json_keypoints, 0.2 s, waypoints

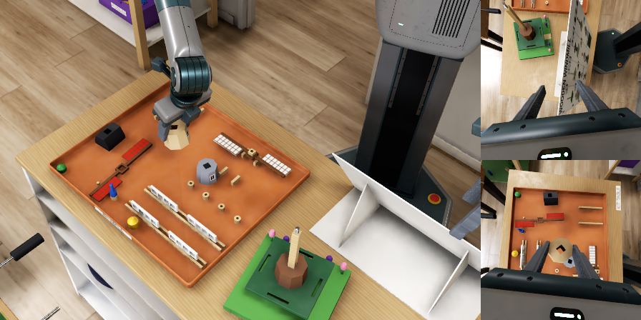R 557 -503 993, -18 -32 -93, -89 45 2, 58. L 660 167 1132, -2 -22 -98, -99 12 0, 80. Base. Camera 1408 9 2042, -60 -24 -77, -38 93 1
{"right": {"points": [579.6, -464.0, 1104.1, 592.2, -520.4, 992.0, 522.8, -485.5, 993.6]}, "left": {"points": [663.1, 193.3, 1248.7, 610.3, 173.1, 1131.5, 710.0, 161.5, 1131.6]}, "base": [0.0, 0.0, 0.000]}

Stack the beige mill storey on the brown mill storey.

{"right": {"points": [603.6, -399.1, 1137.9, 625.3, -448.9, 1025.7, 559.8, -431.7, 1025.8]}, "left": {"points": [663.1, 193.9, 1248.2, 610.3, 173.3, 1131.1, 710.0, 161.7, 1131.3]}}
